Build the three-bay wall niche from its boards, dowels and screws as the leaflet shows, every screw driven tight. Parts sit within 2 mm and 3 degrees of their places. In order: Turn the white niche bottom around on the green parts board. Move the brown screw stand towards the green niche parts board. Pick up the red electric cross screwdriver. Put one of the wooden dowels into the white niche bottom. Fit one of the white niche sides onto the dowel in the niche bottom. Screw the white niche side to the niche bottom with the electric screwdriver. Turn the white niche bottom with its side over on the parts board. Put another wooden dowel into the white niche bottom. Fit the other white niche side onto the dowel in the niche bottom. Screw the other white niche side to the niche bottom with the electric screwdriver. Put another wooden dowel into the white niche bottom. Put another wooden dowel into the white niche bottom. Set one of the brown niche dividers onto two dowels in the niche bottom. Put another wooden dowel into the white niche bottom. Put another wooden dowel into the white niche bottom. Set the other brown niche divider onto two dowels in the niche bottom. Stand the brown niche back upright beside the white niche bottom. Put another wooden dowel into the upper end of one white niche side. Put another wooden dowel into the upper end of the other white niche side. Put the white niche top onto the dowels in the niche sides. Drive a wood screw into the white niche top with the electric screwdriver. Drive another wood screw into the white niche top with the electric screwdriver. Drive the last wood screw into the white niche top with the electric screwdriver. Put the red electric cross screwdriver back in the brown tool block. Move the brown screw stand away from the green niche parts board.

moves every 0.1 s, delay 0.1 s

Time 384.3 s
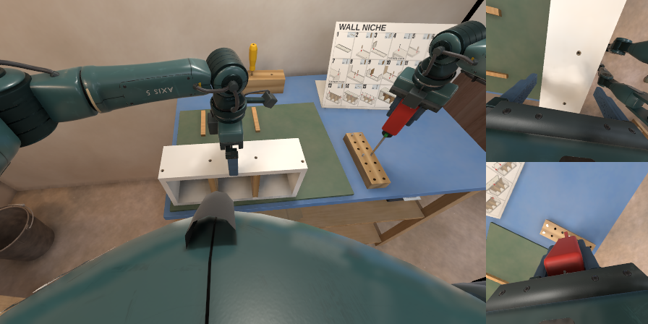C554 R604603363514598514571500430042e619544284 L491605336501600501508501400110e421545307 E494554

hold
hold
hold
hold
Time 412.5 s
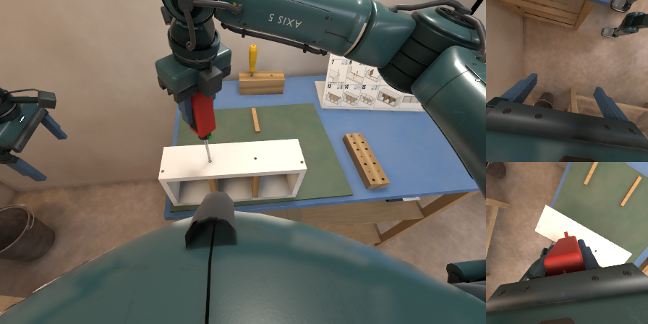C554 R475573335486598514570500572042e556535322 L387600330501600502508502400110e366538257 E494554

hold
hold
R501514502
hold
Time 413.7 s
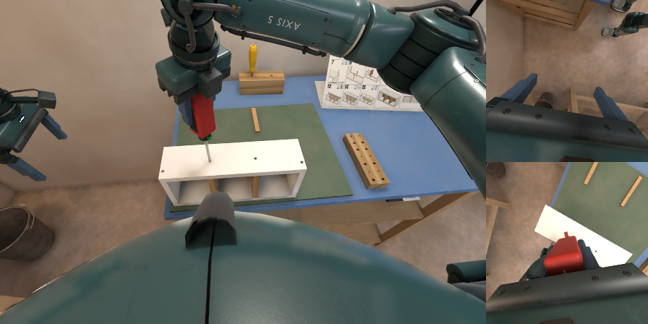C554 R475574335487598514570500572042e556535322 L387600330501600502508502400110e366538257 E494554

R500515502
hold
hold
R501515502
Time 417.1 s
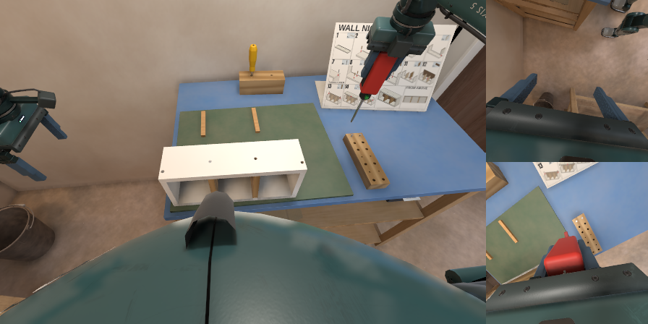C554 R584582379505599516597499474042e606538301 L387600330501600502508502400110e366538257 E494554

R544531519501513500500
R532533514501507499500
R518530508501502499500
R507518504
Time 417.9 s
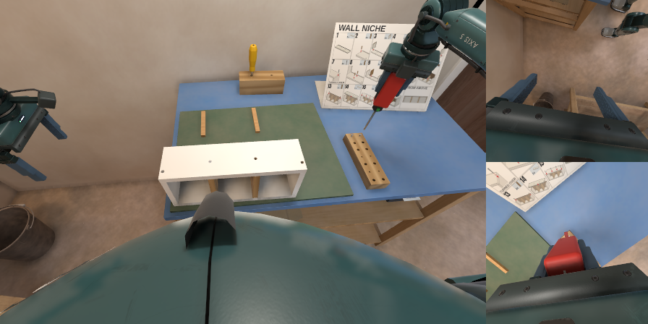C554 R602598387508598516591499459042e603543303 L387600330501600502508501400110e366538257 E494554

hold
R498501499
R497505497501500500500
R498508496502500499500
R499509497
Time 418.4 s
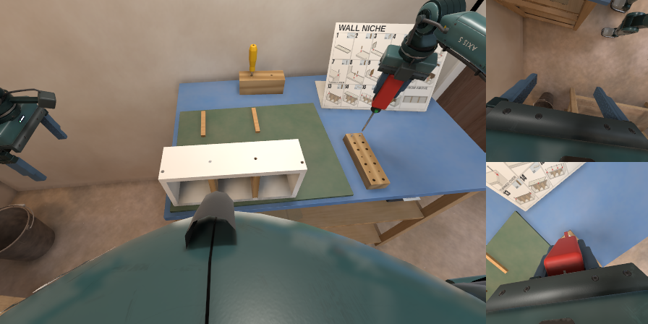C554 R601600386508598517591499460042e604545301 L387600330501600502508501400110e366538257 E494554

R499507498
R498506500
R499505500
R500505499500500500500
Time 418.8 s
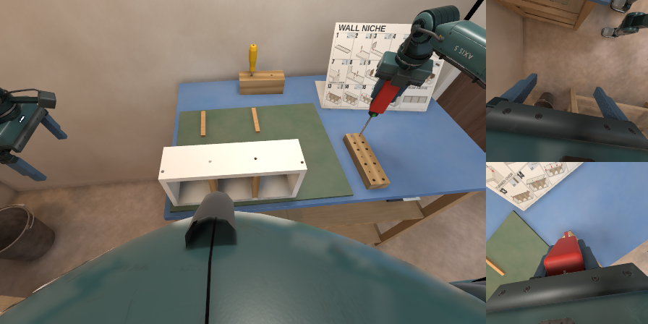C554 R601603386509598518591499460042e604546301 L387600330501600502508502400110e366538257 E494554

hold
R500504500
hold
hold
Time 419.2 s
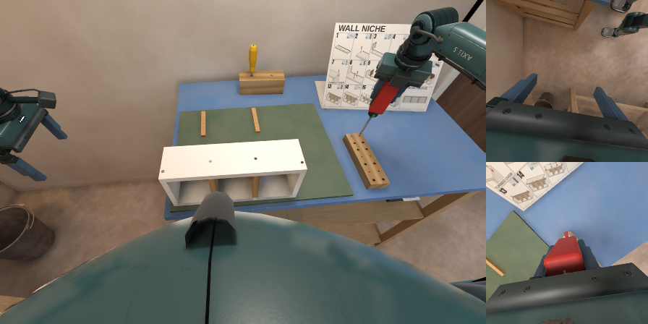C554 R601603386509598518591499460042e604546301 L387600330501600502508502400110e366538257 E494554

hold
hold
hold
hold
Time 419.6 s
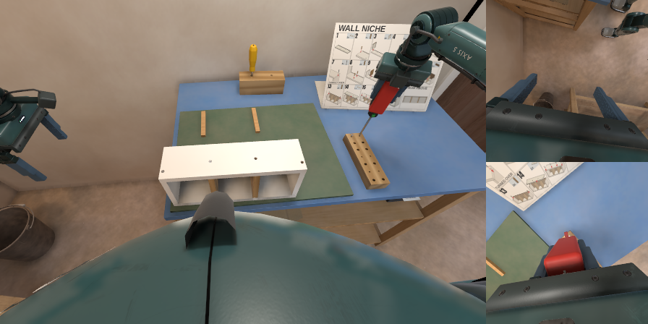C554 R601603386509598518591499460042e604546301 L387600330501600502508502400110e366538257 E494554

R500501500
R501497500
R501492500
R500486500
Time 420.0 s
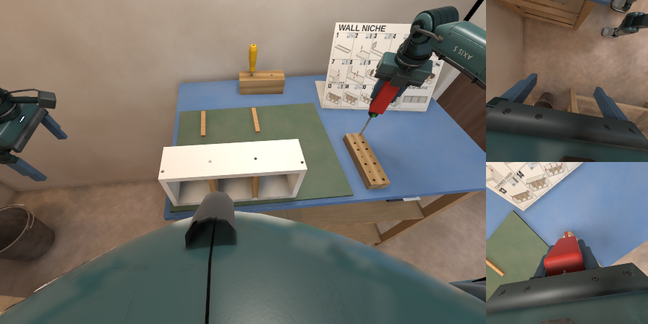C554 R601603386509598518591499460042e604546301 L387600330501600502508501400110e366538257 E494554

R499483499
R499482500
R500479500
R499478499
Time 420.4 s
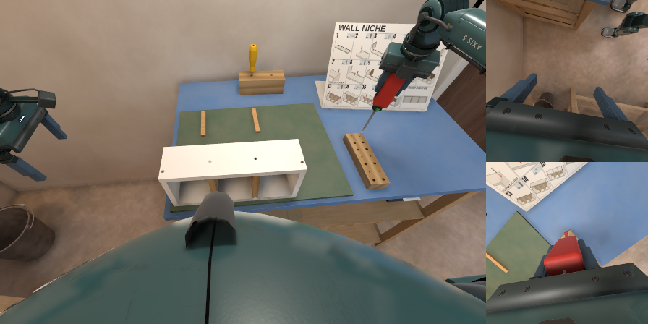C554 R601596386509598518591499459042e605543301 L387600330501600502508502400110e366538257 E494554

R499485499
hold
R501499500
hold
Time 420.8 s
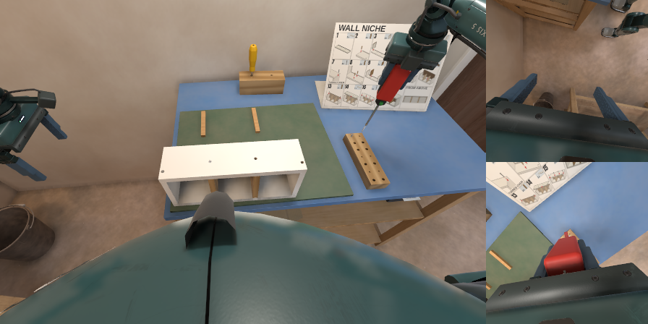C554 R601591386508598518591499460042e605541301 L387600330501600502508502400110e366538257 E494554

R499496499
R495484497500496501500
R488471495501492502500
R475463489501488503500
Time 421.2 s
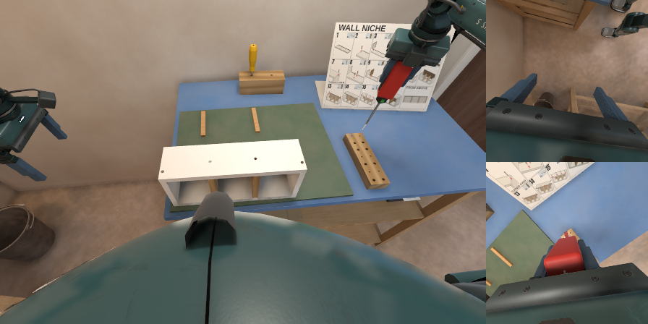C554 R599585384506598519594501465042e607539300 L387600330501600502508501400110e366538257 E494554

R462461483500485503500
R455465479500484503500
R450469476500484503500
R448475475500484503500
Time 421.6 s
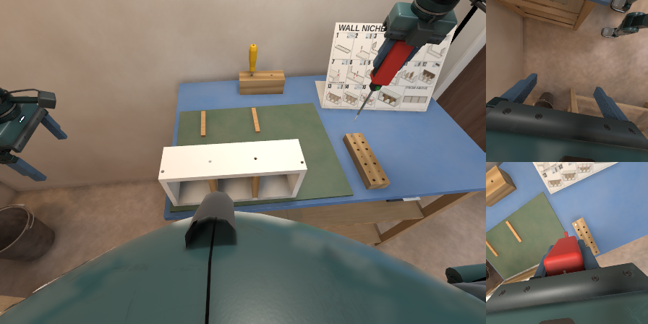C554 R583572377499598520599505484042e609536298 L387600330501600502508501400110e366538257 E494554

R446477474500484503500
R445481473499483502500
R445483473499483501500
R444485473500484501500
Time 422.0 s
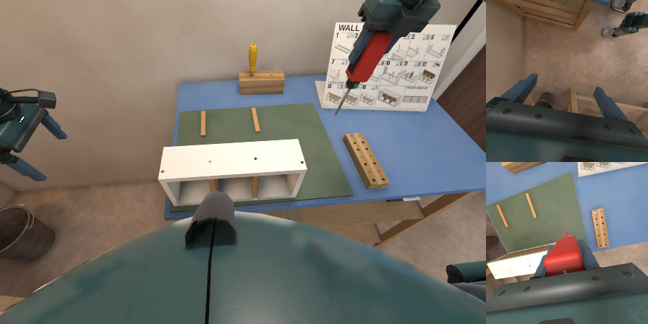C554 R558563365491598518599507511042e607534300 L387600330501600502508501400110e366538257 E494554

R445486474500484501500
R444488473500483500500
R444490473500483499500
R444492472500483498500
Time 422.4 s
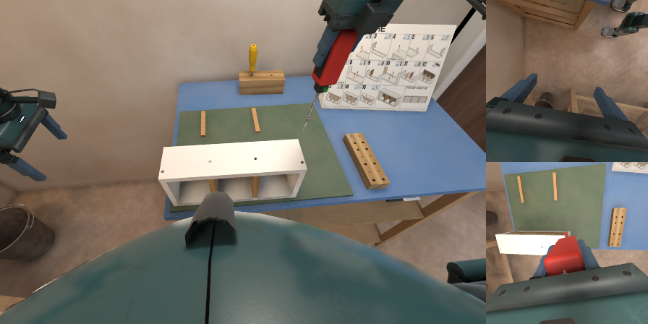C554 R537558355487598516594507532042e602533304 L387600330501600502508501400110e366538257 E494554

R445494473500483498500e471491518
R445498473500482498500
R448502474501481497500
R459508479501481497500
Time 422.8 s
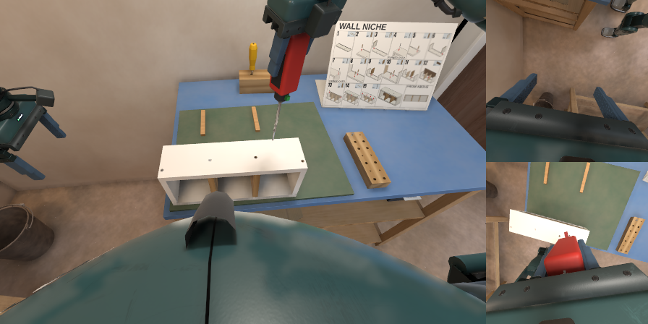C554 R513555343487598513583504556042e589529313 L387599330501600502508502400110e366537257 E494554

R472513485501484497500
R487509493501491498500
R496502498
hold
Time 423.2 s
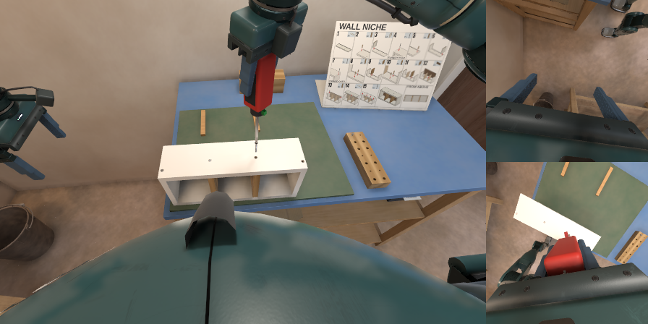C554 R503560338489599512571499571042e579529317 L387599330501600502508502400110e366537257 E494554

hold
R501502498500500501500
R502504497501500501500
R503505496501500501500
R503505496501500502500
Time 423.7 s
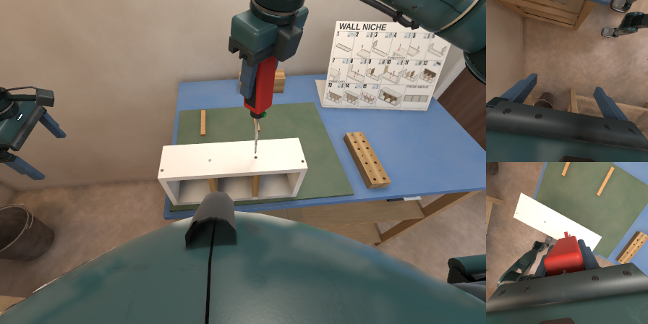C554 R503561337488598513571500571042e581530316 L387599330501600502508501400110e366537257 E494554

hold
R500500499
hold
hold
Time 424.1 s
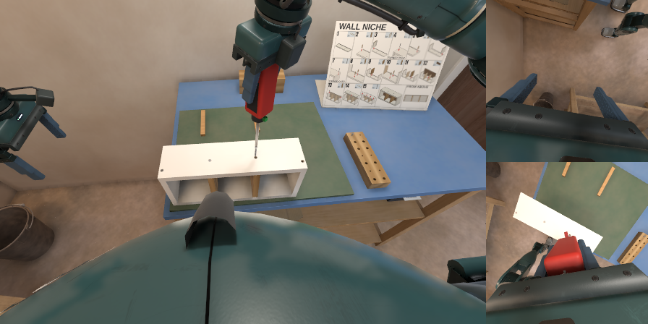C554 R504562336486598514571500571042e582531316 L387599330501600502508501400110e366537257 E494554

R501501499501500499500
R501504499
R500506500
R500507500
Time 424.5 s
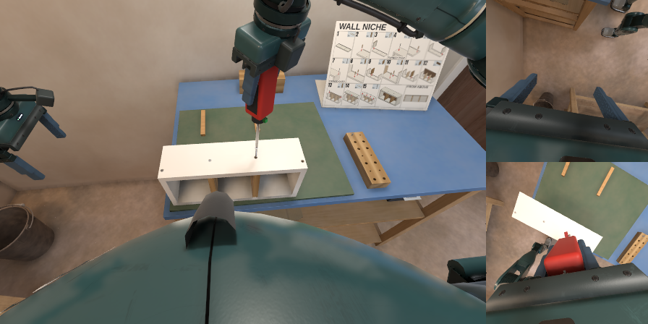C554 R504564336487598515571499571042e582532316 L387599330501600502508502400110e366537257 E494554

R500509500
R500510500
R500510500
R500509500
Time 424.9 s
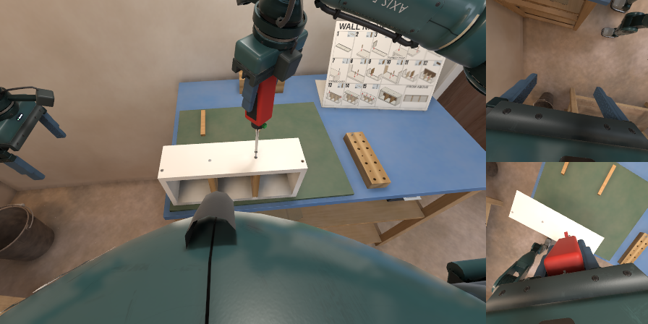C554 R504568336487598514571499571042e583534316 L387599330501600502508502400110e366537257 E494554

R500509500
R501511501
R501511501
hold
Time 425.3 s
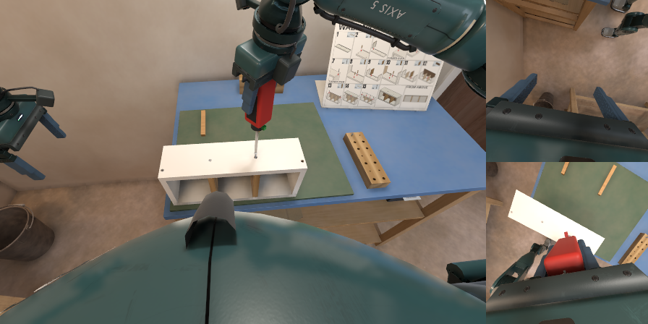C554 R504568337487598515570499571042e583534316 L387599330501600502508502400110e366537257 E494554

R500512501
hold
hold
hold
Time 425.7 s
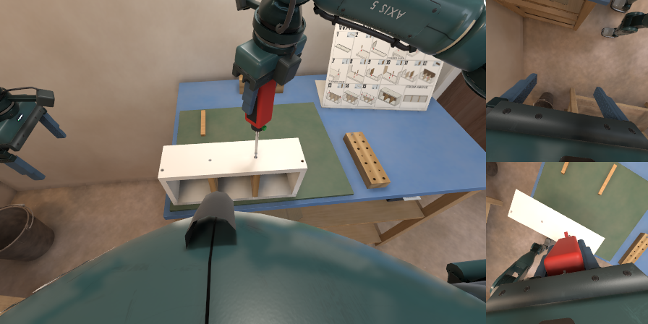C554 R504569337487598515570499571042e583535316 L387599330501600502508502400110e366537257 E494554

hold
R500511501
R500511501
hold
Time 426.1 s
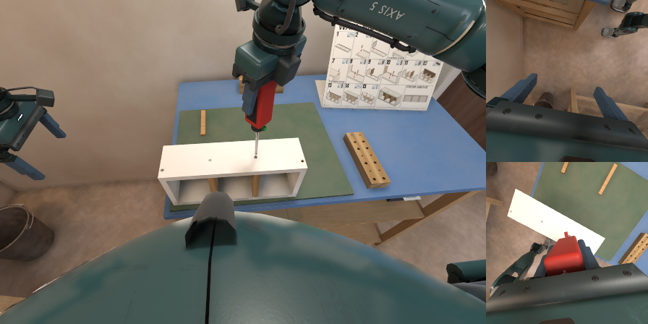C554 R504569336487598515570499571042e583535316 L387599330501600502508502400110e366537257 E494554

R500511502
hold
hold
R500511501
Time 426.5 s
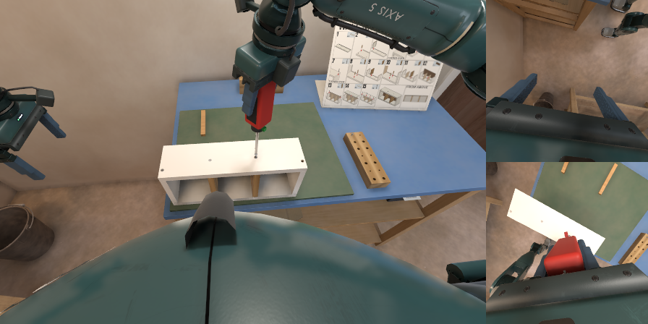C554 R504569337487598514570499571042e583535316 L387599330501600502508502400110e366537257 E494554

hold
hold
hold
R500511502
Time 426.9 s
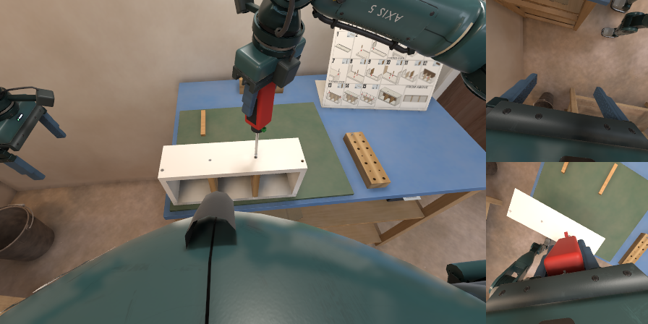C554 R504570336487598514570499571042e583535316 L387599330501600502508502400110e366537257 E494554

hold
hold
hold
R500511501
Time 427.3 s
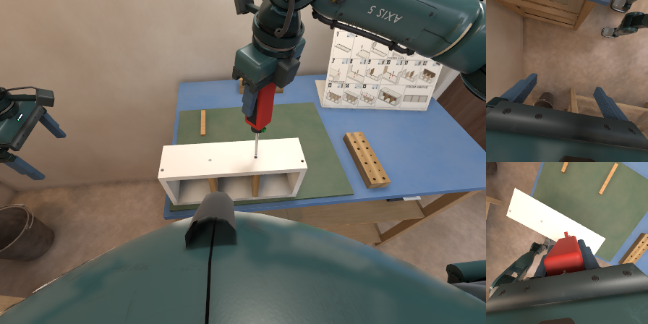C554 R504570337487598514570499571042e583535316 L387599330501600502508502400110e366537257 E494554

hold
hold
hold
R501511502
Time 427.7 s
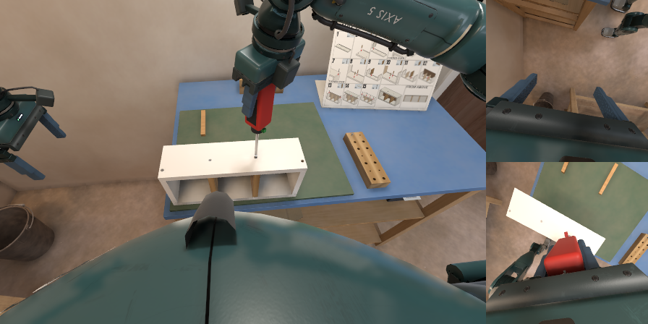C554 R504570336487598514570499571042e583535316 L387599330501600502508502400110e366537257 E494554

hold
hold
R500511502
hold
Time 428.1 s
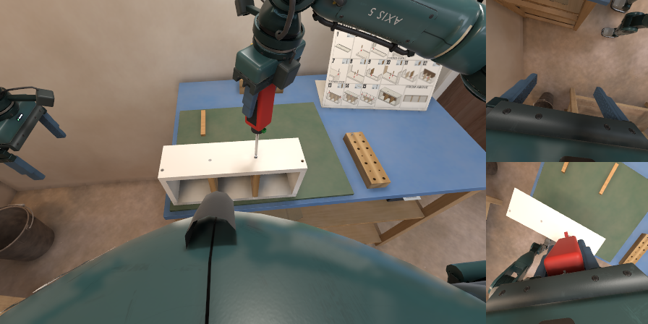C554 R504570337487598514570499571042e583535316 L387599330501600502508502400110e366537257 E494554

R500511501
hold
hold
R500511502
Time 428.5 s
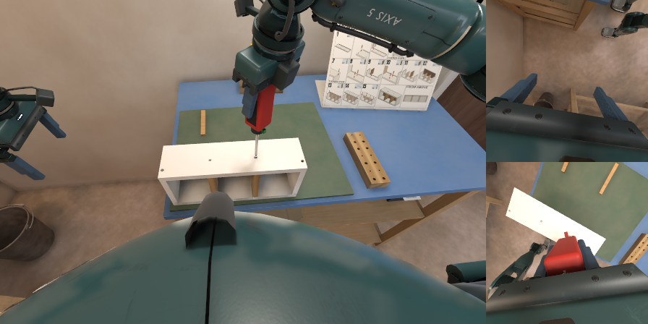C554 R504571336487598514570499571042e583536316 L387599330501600502508502400110e366537257 E494554

hold
R500511502
hold
R500511502
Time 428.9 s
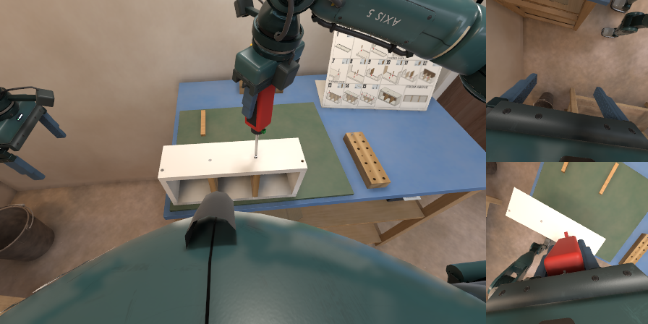C554 R504571337487598514570499572042e583536316 L387599330501600502508502400110e366537257 E494554

R500512502
hold
hold
hold
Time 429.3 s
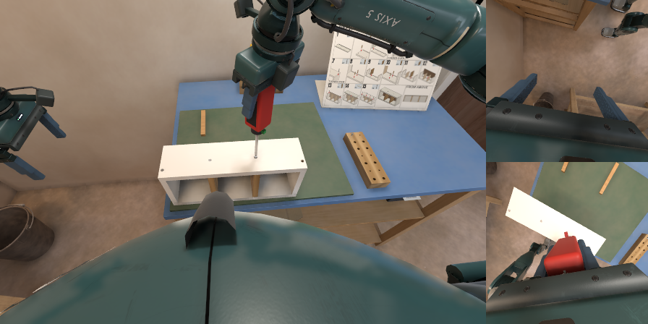C554 R504571337487598514570499572042e583536316 L387599330501600502508502400110e366537257 E494554

R501512501
hold
R500512502
R500512502
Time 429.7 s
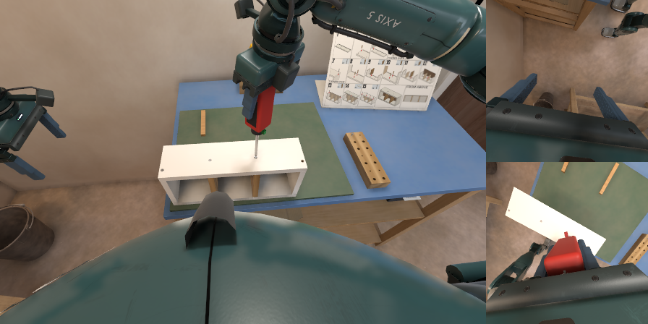C554 R504571336487598515570499572042e583536316 L387599330501600502508502400110e366537257 E494554

hold
hold
R500512502
hold
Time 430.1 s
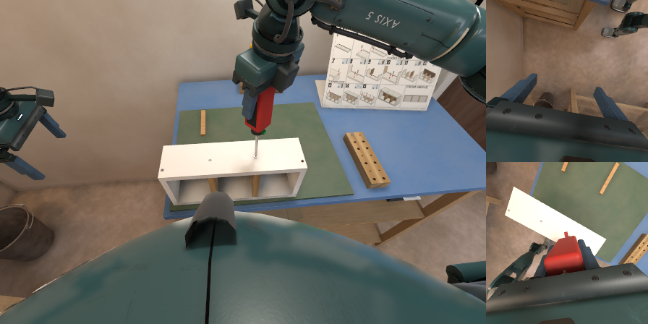C554 R504572337487598514570499572042e583536316 L387599330501600502508502400110e366537257 E494554

R500513502
hold
hold
hold
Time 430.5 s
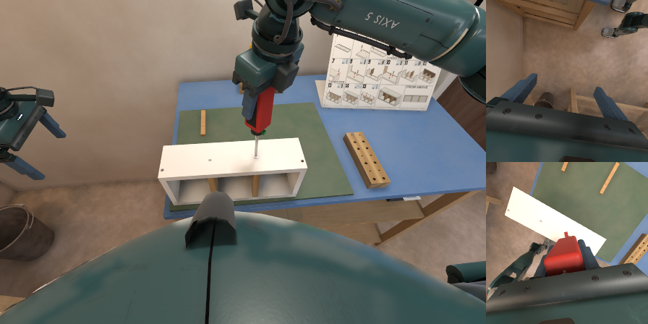C554 R504572337487598514570499572042e583536316 L387599330501600502508502400110e366537257 E494554

R501513502
hold
R500513502
R500513502
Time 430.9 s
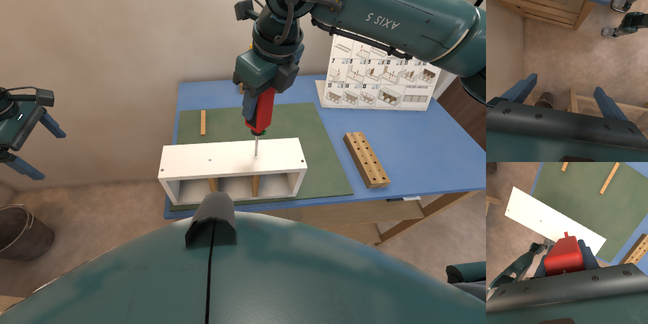C554 R504572337487598514570499572042e583536316 L387599330501600502508502400110e366537257 E494554

hold
R500513502
hold
R500514502
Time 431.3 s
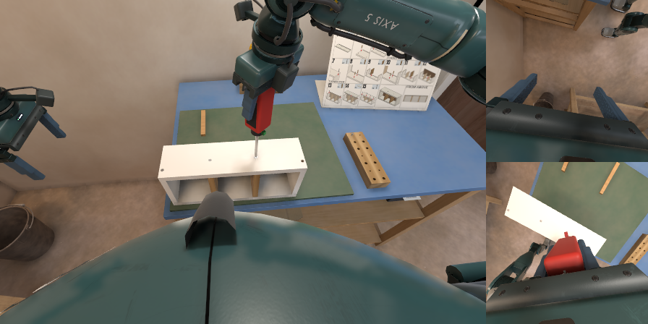C554 R504572337487598514570499572042e583536316 L387599330501600502508502400110e366537257 E494554

hold
hold
R501514502
hold
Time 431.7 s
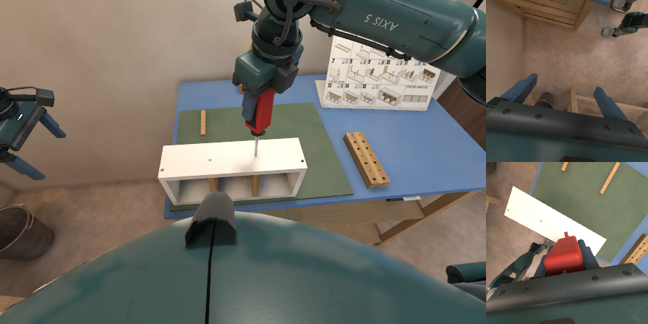C554 R504572337487598514570499572042e583536316 L387599330501600502508502400110e366537257 E494554

hold
hold
R500515502
hold
R500516502
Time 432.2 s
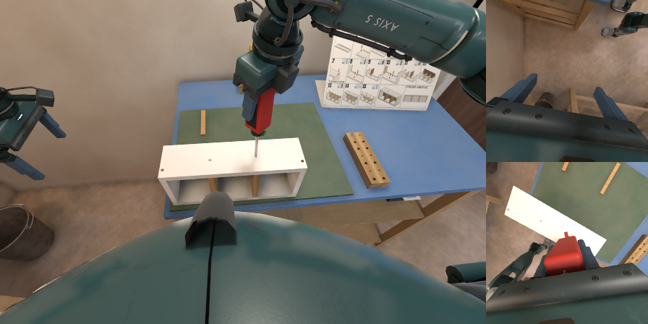C554 R504572337487598514569499572042e583537316 L387599330501600502508502400110e366537257 E494554

hold
hold
R501505502
R502493502500504501500
R506481504499507500500
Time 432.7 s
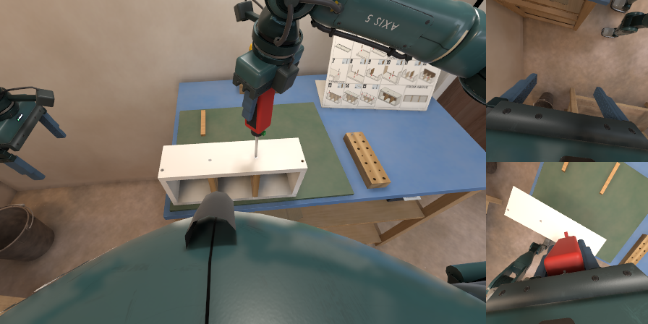C554 R504572336487598514570499571042e583536316 L387599330501600502508502400110e366537257 E494554

R514472508500510500500
R529478515499515500500
R545488524498519499500
R553497529498520499500
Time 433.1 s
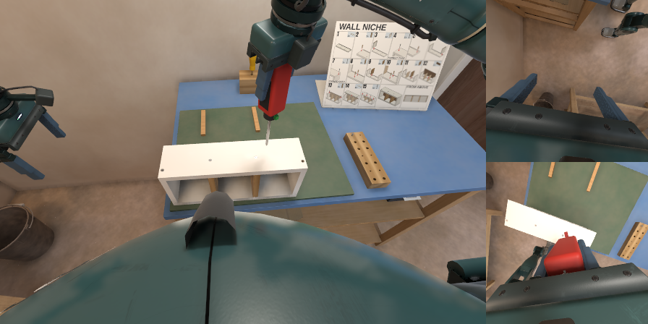C554 R513563341489598515582500557042e587532314 L387599330502600502508502400110e366537257 E494554

R553501529499519500500
R552504528499518500500
R552507528500517499500
R552509529500517499500
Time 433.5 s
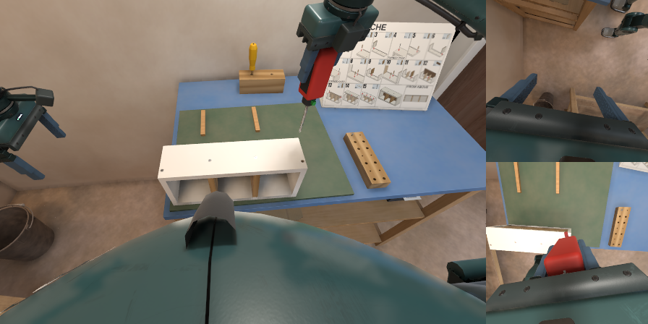C554 R536564354494599515595501532042e598533307 L387599330501600502508502400110e366537257 E494554

R552511528500517499500
R552512528500516499500
R551514527500516500500
R550516528500517500500
